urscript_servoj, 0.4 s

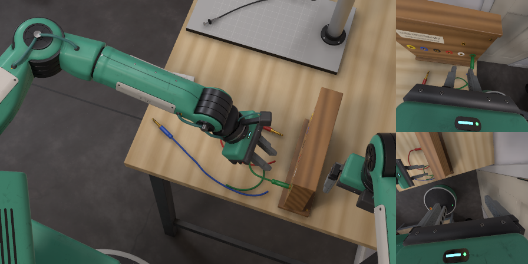R joints 2 116 14 109 120 -96 24, 428 -479 373, 0 0 -100, 0 -100 0, 110. L joints 90 -3 -100 83 -88 38 -2, 526 -291 131, 4 -66 -75, -100 -5 0, 28. Torso joints 596. Base. Camera 55 -344 1333, 36 17 -92, 42 -91 -1
servoj([0.0416, 2.0194, 0.2521, 1.9081, 2.0929, -1.6764, 0.4136]) # right
rq_move(0) # right
servoj([1.5711, -0.0481, -1.7481, 1.4510, -1.5353, 0.6646, -0.0302]) # left
rq_move(190) # left
set_torso([0.596])
set_base([0.000, 0.000, 0.0000])

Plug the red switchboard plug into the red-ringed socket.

servoj([0.0433, 2.0181, 0.2510, 1.9081, 2.0920, -1.6774, 0.4133]) # right
servoj([1.4516, 0.0118, -1.6412, 1.2387, -1.3290, 0.7971, -0.5141]) # left
set_base([0.000, 0.000, 0.0001])
